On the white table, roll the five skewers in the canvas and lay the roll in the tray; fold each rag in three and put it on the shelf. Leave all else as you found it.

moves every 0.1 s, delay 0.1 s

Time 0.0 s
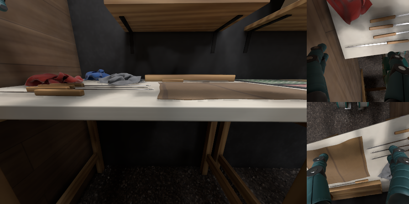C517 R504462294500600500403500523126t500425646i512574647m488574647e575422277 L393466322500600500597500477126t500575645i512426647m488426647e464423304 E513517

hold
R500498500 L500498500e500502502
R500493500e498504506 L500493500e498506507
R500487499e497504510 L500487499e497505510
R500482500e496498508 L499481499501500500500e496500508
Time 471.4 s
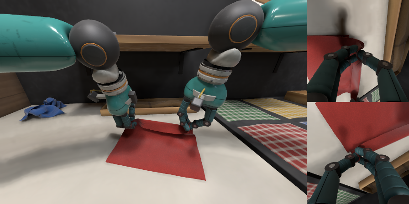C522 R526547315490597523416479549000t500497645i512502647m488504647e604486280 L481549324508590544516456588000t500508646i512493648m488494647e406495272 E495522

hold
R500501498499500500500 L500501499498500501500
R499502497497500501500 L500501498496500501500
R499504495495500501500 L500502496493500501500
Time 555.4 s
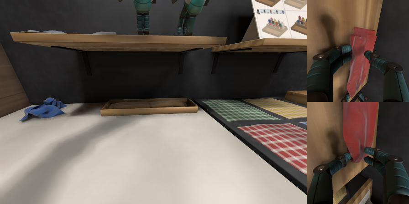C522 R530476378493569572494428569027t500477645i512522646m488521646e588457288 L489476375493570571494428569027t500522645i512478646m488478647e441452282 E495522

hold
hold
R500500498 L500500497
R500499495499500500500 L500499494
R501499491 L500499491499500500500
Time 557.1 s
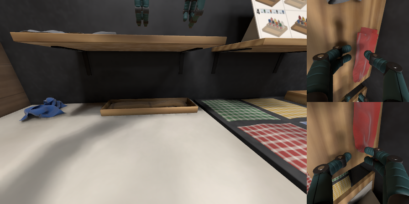C522 R532465366494578562493438578027t500477645i512522646m488521646e588448286 L490465363494579562493438578027t500522645i512478646m488478647e440443280 E495522

R500487498495500499500 L500487499495500500500
R501490499496500499500 L501489499496500499500
R500493499497500500500 L500493499
hold
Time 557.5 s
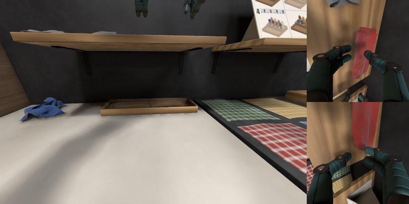C522 R532460365495583556492444582027t500477645i512522646m488521646e584445287 L490460362495583556492444583027t500522645i512478646m488478647e445439279 E495522

R500499500
hold
hold
R501500495501499500500t500492500i500508500m500508500 L497499493t500508500i500493500m500493500
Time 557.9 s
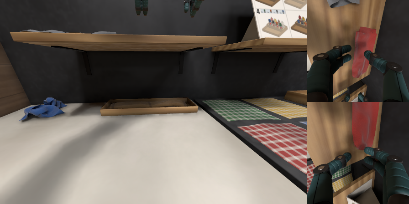C522 R532459365495583556492444582027t500477645i512522646m488521646e584444287 L490459361495583556492444582027t500522645i512478646m488478647e445439279 E495522

R502499489502499501500 L493498483501500499500
R503497481503499502500t500494500 L488497471503501498500
R504496474504499503500 L485497462504502498500m500497500
R504497471504498503500i500501500 L482498458505502498500e451500490
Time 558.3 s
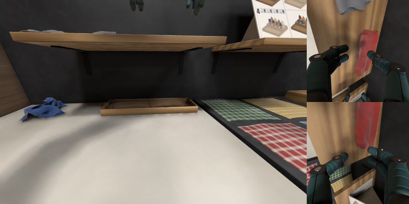C522 R534458358492580559493440580042t500470646i512529646m488529646e593446283 L485458350497580559492441580041t500530645i512472646m488472647e429440278 E495522

R505498471504498503500 L481498457504502498500
R505499473503498503500 L477501461503501498500
R504502476501498503500 L473508466501500498500
R504503479500498502500 L468511472500499498500
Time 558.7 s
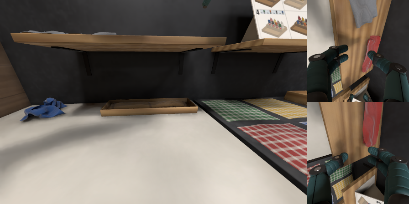C522 R536458346486576563493436576042t500470646i512529646m488529646e603448278 L475459333501577564492436576042t500530645i512471646m488471647e409442272 E495522

R504504481500497502500 L465514476499498499500
R504505482500497503500 L463516477498497499500
R504505483499498503500 L462516478
R504505483499498503500e514500488 L462517478499498499500
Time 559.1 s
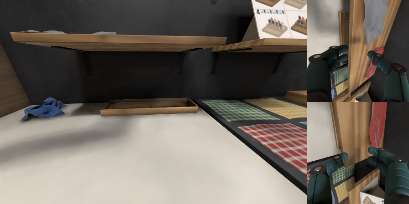C522 R537460338481576563493435576042t500470646i512529646m488529646e610449273 L459466323500577564488437577042t500530645i512471646m488471647e392447263 E495522

R504506483499497503500 L461517478499497498500
R505506483499498502500 L462517479499497498500
R504506483499498502500 L463517481499498499500
R504507484499497503500 L463520485498498499500
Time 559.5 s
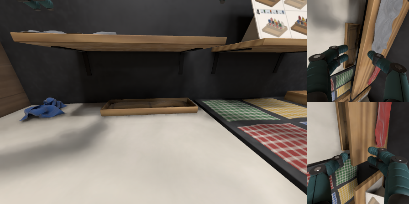C522 R539462330476575561493436576042t500470646i512529646m488529646e616450268 L442473314500577563483438576042t500530645i512471646m488471647e377451248 E495522

R504509485498497504500 L464524489498497499500
R503510487497497504500 L465528495499497499500e480504462
R503512489496497504500 L466531500499498499500
R503512489496496504500 L467532502498498499500
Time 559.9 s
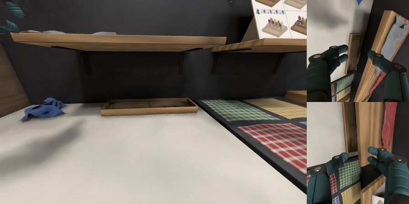C522 R540467324468576557493438578042t500470646i512529646m488529646e622452262 L426485311499579562479439577042t500530645i512471646m488471647e368453231 E495522

R502513489496496504500 L467533503498497499500
R502513489496497505500 L467533503498497499500
R503512489496497505500 L467533503499498499500
R503512490496496504500 L467533503499498499500
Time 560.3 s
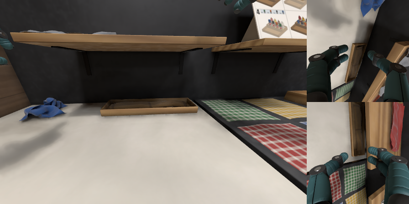C522 R542473318459577550493443582042t500470646i512529646m488529646e627454256 L410502313498581559475442578042t500530645i512471646m488471647e364455220 E495522

R502513490496496504500 L468533504498497499500
R502514490496496505500 L470533507498497499500
R502514490496496505500 L472532511499497499500
R502515490495495506500 L476531518498498500500
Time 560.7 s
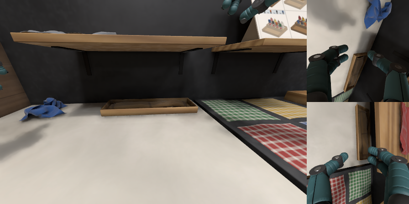C522 R542479313451576542492448585042t500470646i512529646m488529646e631455249 L397517316497582557471445578042t500530645i512471646m488471647e363457217 E495522

R502517491493493507500 L480530526498498500500
R501519492492493508500 L484530531498497500500
R501519492492493508500 L486529533497497500500
R501518492493493508500 L486528534497497501500e509521531
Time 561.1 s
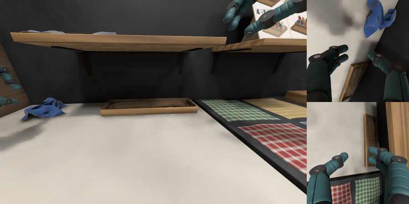C522 R542487309438573528488456589042t500470646i512529646m488529646e633457244 L390530330495585553468449579042t500530645i512471646m488471647e365468228 E495522

R501518493493493508500 L487527534498497501500
R500518493492493508500 L489524533498498501500
R499518494491493509500 L492523532498498500500
R498517495490493510500e500514505 L495518531499499500500
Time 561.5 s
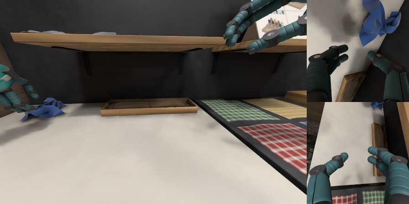C522 R542494306428568514485465592042t500470646i512529646m488529646e635462243 L386540343493586550466451580042t500530645i512471646m488471647e371477242 E495522

R497517496489493510500e499517508 L497514529499499500500
R496517497488493510500 L499513529499499500500
R497516497488494510500 L499511528499499501500
R498514498491495508500 L500510522499500501500
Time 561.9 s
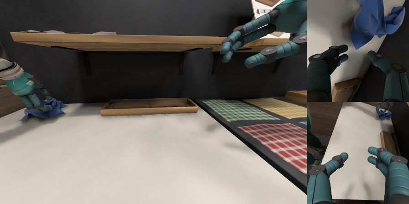C522 R540502304417555494479480596042t500470646i512529646m488529646e634471247 L385546357493588548465453581042t500530645i512471646m488471647e379483254 E495522

R498509499494497505500 L500506515499500500500
R498504499497498502500 L499502507
R499501499
hold
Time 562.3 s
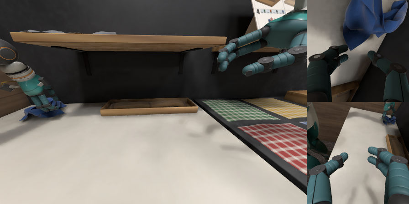C522 R540503304415552489477482596042t500470646i512529646m488529646e633474249 L385547360493588547465454581042t500530645i512471646m488471647e383484258 E495522

L500501500
hold
L500502501499499500500
L500503501498499500500
L500506503497498499500
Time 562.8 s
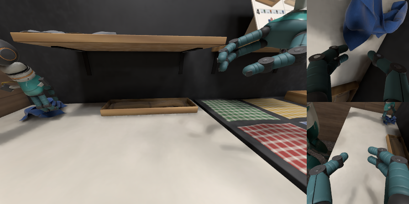C522 R540503304415552489477482596042t500470646i512529646m488529646e633474249 L385548360493589546464455582042t500530645i512471646m488471647e384485259 E495522

L499508504496497499500
L499509505495497499500
L500510504495497499500
L499510504495498499500
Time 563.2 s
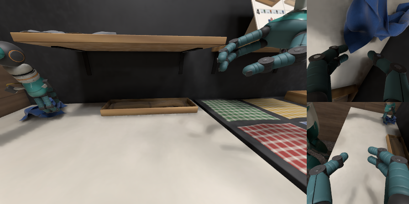C522 R540503304415552489477482596042t500470646i512529646m488529646e633474249 L384552361492591540460460583042t500530645i512471646m488471647e391486265 E495522

L499509504496498499500
L499509504496498500500
L498510504496498501500
L499507503497498500500
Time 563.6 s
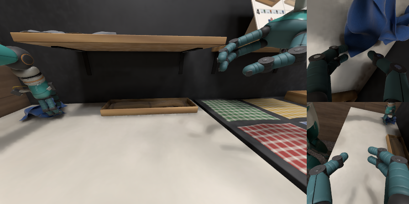C522 R540503304415552489477482596042t500470646i512529646m488529646e633474249 L384556363492594534457466584042t500530645i512471646m488471647e400488271 E495522

L500505502498499500500
L499502501
hold
hold
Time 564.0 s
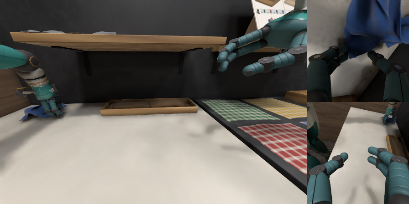C522 R540503304415552489477482596042t500470646i512529646m488529646e633474249 L384558364492595531456468584042t500530645i512471646m488471647e405488273 E495522

hold
L500498500501497500500t500499500i500501500m500502500
L499496499502494499500t500497500i500502500
L498493497504491498500t500490497i500507498m500508498
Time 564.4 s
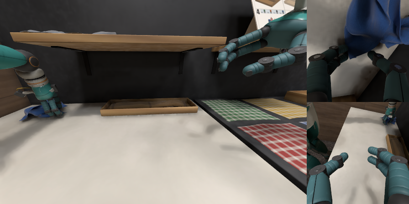C522 R540503304415552489477482596042t500470646i512529646m488529646e633474249 L384557364491594532454468583041t500530645i512472646m488472647e402488272 E495522

L499490496506487497500t500497500i500502500m500503500
L499490495506485496500t500491498i500507499m500508499
L499492496506486496500t500503501i500499501m500498501
L499494498505486496500
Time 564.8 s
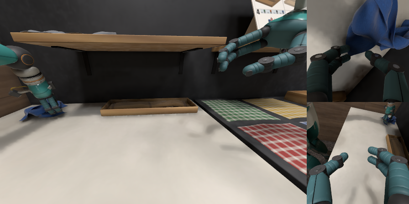C522 R540503304415552489477482596042t500470646i512529646m488529646e633474249 L383553362488592537437464569028t500522644i512477646m488478646e392487266 E495522

L499496499503485495500i500497501
L499498500502485494500t500503501e499496500
L499499500502485494500
L499499500502485494500
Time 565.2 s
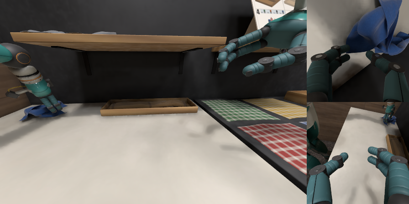C522 R540504304415552489477483596042t500470646i512529646m488529646e633474249 L382552362486591539421466551035t500527645i512475646m488475647e391486265 E495522

L499499499502485494500
L499500499502485494500
L499500500502485494500
L500500501501485494500
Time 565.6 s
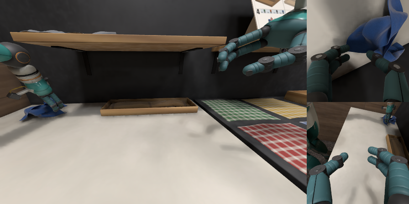C522 R540503304415552489477482596042t500470646i512529646m488529646e633474249 L382551361485591538408474527036t500527645i512475646m488475647e391486265 E495522

L500500500501485494500
L499500500502485494500
L499501500502485494500
L499501500502485493500
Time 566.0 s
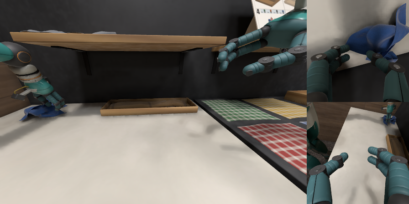C522 R540503304415552489477482596042t500470646i512529646m488529646e633474249 L381551361485592537402482504036t500527645i512475646m488475647e392487266 E495522

L499502501502486493500
L499503501503486493500
L499504501503486492500
L499504501502487492500
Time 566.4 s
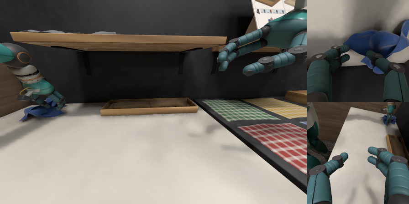C522 R540503304415552489477482596042t500470646i512529646m488529646e633474249 L381553362487592537402494482036t500527645i512475646m488475647e392488266 E495522

L499504501502487492500
L499506500502488493500
L499508500502490493500
L499511501501494495500
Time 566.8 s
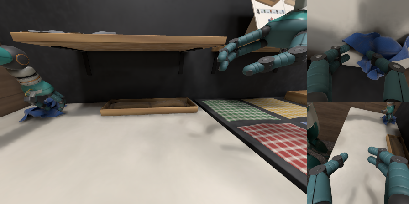C522 R540503304415552489477482596042t500470646i512529646m488529646e633474249 L381555362491592538406504466036t500527645i512475646m488475647e394490266 E495522

L500512501500499497500
L500510501500501498500
L500507500
L500504500500500499500
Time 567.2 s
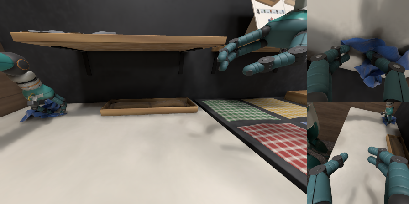C522 R540503304415552489477482596042t500470646i512529646m488529646e633474249 L381559362494592538407509464035t500527645i512475646m488475647e396492267 E495522

hold
L500503500
hold
hold
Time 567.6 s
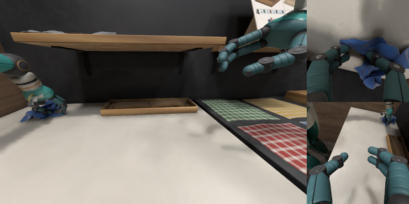C522 R540503304415552489477482596042t500470646i512529646m488529646e633474249 L381559362494592538407509464035t500526645i512475646m488475647e396492268 E495522

L500502499501501498500
L499502499502503496500
L499502498503505494500t500501501
L498501498503506492500
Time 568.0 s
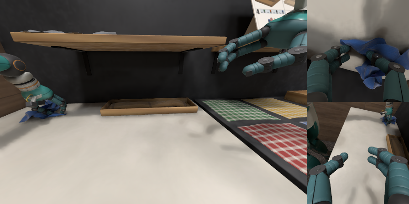C522 R540503304415552489477482596042t500470646i512529646m488529646e633474249 L381559362500591541407515468035t500526645i512475646m488475647e394493266 E495522

L499501497503508492500
L500502497502509494500
L500503497501511497500t500503501
L500503497500512499500
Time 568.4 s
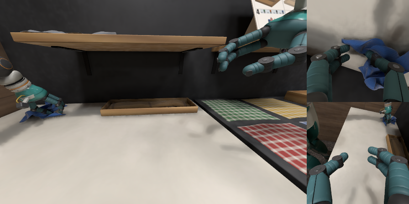C522 R540503304415552489477482596042t500470646i512529646m488529646e633474249 L380558361513589543405523481034t500526645i512475646m488475647e394493266 E495522

L500503498499511500500
L500504498499509502500
L502504499499504506500t500504501
L502505500498499509500
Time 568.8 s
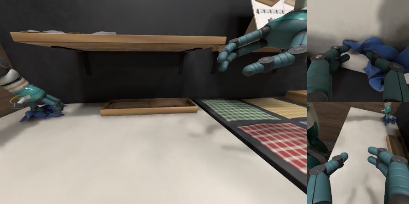C522 R540503304415552489477482596042t500470646i512529646m488529646e633474249 L381558361514590540402519492034t500526645i512475646m488475647e396492268 E495522

L501505500498498508500t500504501
L501505500499499506500
hold
Lt500504501
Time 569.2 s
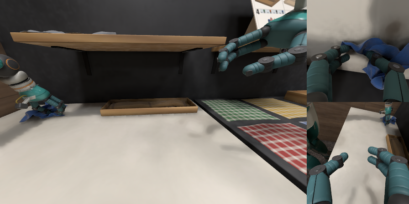C522 R540503304415552489477482596042t500470646i512529646m488529646e633474249 L381559361505592539401509490035t500526645i512475646m488475647e394493266 E495522

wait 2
Lt500496500i500505500m500505500
L499503499500500498500
Lt500495500m500505500
L500504499500501498500t500495500i500505500m500505500
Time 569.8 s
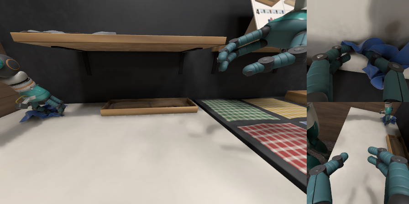C522 R540503304415552489477482596042t500470646i512529646m488529646e633474249 L381559361506592540401511490027t500523645i512479646m488479647e394493266 E495522

L501504499500501498500t500495500i500505500m500505500
L501503500499501497500t500496500i500505500m500505500
L501503500499501497500t500496500i500505500m500505500
L501503500500501498500t500496501i500505500m500505500
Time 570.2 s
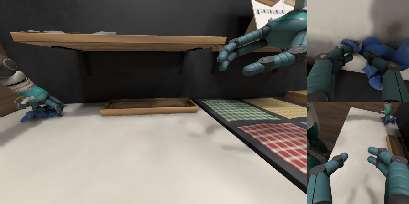C522 R540503304415552489477482596042t500470646i512529646m488529646e633474249 L381559361509591539401514491016t500517645i512484647m488484647e396493267 E495522

L501504499500501498500i500505500m500505500
L501504499500501498500t500496501i500505500m500505500
L501504500500501498500t500495500i500506500m500505500
L501504500500501498500t500495500i500506500m500505500
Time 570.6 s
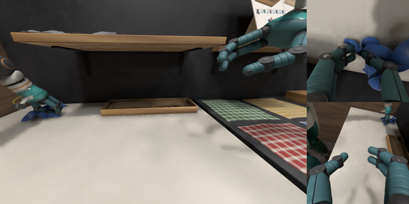C522 R540503304415552489477482596042t500470646i512529646m488529646e633474249 L381559361511591540402516492008t500513646i512487647m488489647e397493268 E495522

L501504499500502498500t500495500i500506500m500505500
L500504499500501498500t500495500i500506500m500506500
Lt500495500i500507500m500506500
Lt500494500m500506500
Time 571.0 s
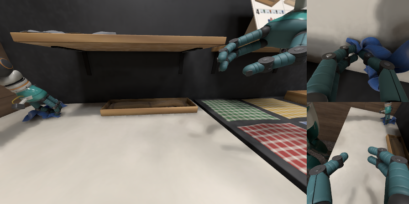C522 R540503304415552489477482596042t500470646i512529646m488529646e633474249 L381559361515590540402519493000t500508646i512492647m488495647e398493268 E495522

L498505499t500494500i500507499
Lt500495498i500507498m500505498
Lt500485491i500516493m500513493
Lt500476485i500523489m500520489
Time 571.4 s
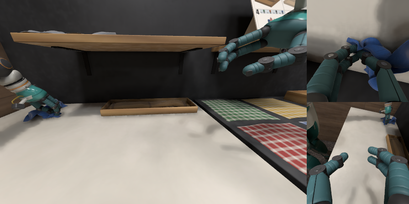C522 R540503304415552489477482596042t500470646i512529646m488529646e633474249 L381559361515590540402520493000t500505646i512492648m488498647e398492269 E495522

Lt500474483i500525487m500521488
Lt500475484
L497504499
L497498497501500500500
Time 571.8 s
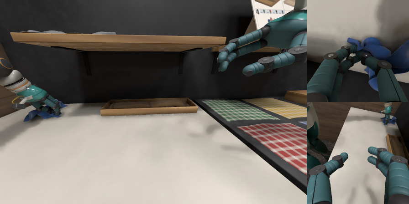C522 R540503304415552489477482596042t500470646i512529646m488529646e633474249 L381559361515590540402520493000t500504645i512493648m488501646e398492269 E495522

L497490494502500499500
L498477491504499497500t500476485m500517490e467494474
L500470487505498495500t500481490i500520491m500513493e464490469
L501470483504496495500t500484491i500518492m500511494e467490468
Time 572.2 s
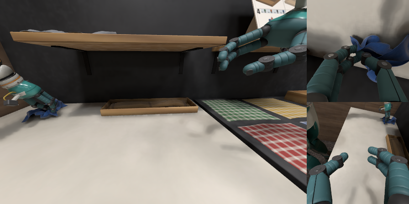C522 R540503304415552489477482596042t500470646i512529646m488529646e633474249 L381549356519587546404525492000t500504645i512493648m488501646e384491258 E495522

L502473480502495494500t500481490i500520491m500513493e472490470
L503473478501494494500t500484491i500517492m500511494
L505476476499493494500t500486493i500515493m500509495
L505477475499492493500t500487494i500514494m500508496
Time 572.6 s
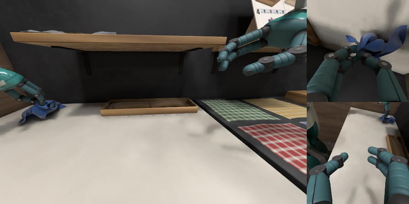C522 R540503304415552489477482596042t500470646i512529646m488529646e633474249 L382538348520585549407532483000t500505645i512493648m488501646e373486244 E495522

L505477475499492493500
L505477475498492494500
L506476476498492494500
L508477477498491493500
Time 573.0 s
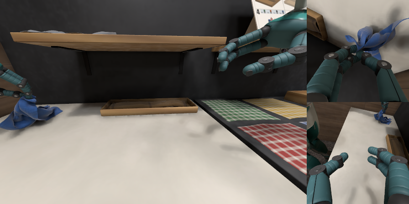C522 R540503304415552489477482596042t500470646i512529646m488529646e633474249 L384528337522584550413540471000t500505646i512493648m488500647e366478233 E495522

L511478478497490491500
L514479480496489490500
L516480481495487489500
L518480482495487488500
